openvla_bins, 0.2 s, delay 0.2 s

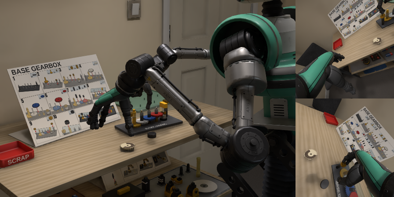R -34 27 1557, 0 96 28, -99 -2 10, 49, tips 15 13 125, 24 77 125, 6 77 125, -10 40 66, -21 39 60. L -94 84 1168, 0 96 28, 80 16 -57, 96, tips 15 12 123, 21 -106 124, 4 -106 125, -13 -107 122, -28 -104 102. Base. Camera 580, 0 -96 -28

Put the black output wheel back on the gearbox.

134 129 126 128 99 120 122 127 127 128 128 129 128 128 130 128 128 128 128 128 128 128 128 128 128 128 128 128 255 128 128 128 128 128 128 128 128 128 128 128 128 128 128 128 128 128 128
